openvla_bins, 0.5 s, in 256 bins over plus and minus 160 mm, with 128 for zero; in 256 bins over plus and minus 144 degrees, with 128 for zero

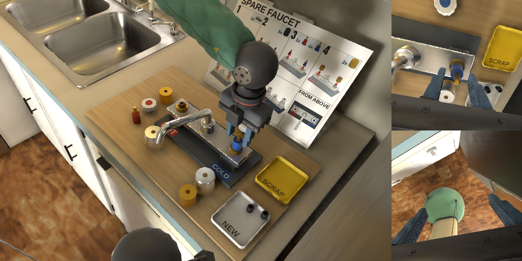R -69 304 521, -3 66 75, 53 65 -54, 110. L 104 13 702, -3 65 76, 70 55 -45, 40. Base. Camera 1575, 3 -66 -75

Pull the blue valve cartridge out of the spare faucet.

128 128 128 128 128 128 255 128 138 141 128 128 128 93 128 128 128
